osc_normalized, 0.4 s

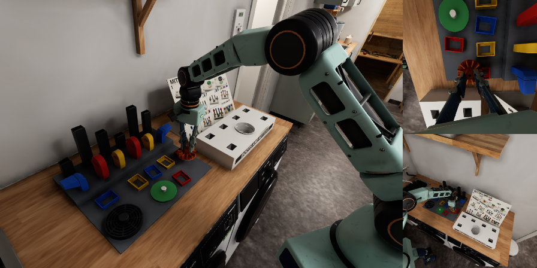R 548 274 96, 0 0 -100, 67 74 0, 23. Base. Camera -53 449 604, 76 -29 -58, -29 -95 9

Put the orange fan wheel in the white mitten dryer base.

[0.000, 0.000, 0.000, 0.000, 0.000, 0.000, 1.00, -0.011, -0.007, 0.000]
